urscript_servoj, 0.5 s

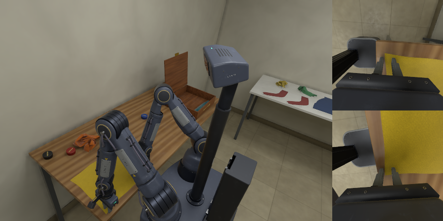R joints -33 54 -1 123 -49 21 -7, 309 -21 17, 0 -1 -100, 100 -5 0, 22. L joints -18 43 -35 132 22 8 -124, 321 244 16, 0 0 -100, 100 -6 0, 22. Torso joints 593. Base. Camera -144 619 1006, 40 -73 -55, -84 -54 11
servoj([-0.5722, 0.9407, -0.0252, 2.1440, -0.8546, 0.3725, -0.1141]) # right
rq_move(204) # right
servoj([-0.3080, 0.7564, -0.6067, 2.2956, 0.3882, 0.1409, -2.1584]) # left
rq_move(204) # left
set_torso([0.593])
set_base([0.000, 0.000, 0.0000])

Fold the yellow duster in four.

servoj([-0.5666, 0.9539, -0.0334, 2.1414, -0.8633, 0.3525, -0.1139]) # right
rq_move(218) # right
servoj([-0.2899, 0.7676, -0.5934, 2.2867, 0.3875, 0.1340, -2.1607]) # left
rq_move(218) # left
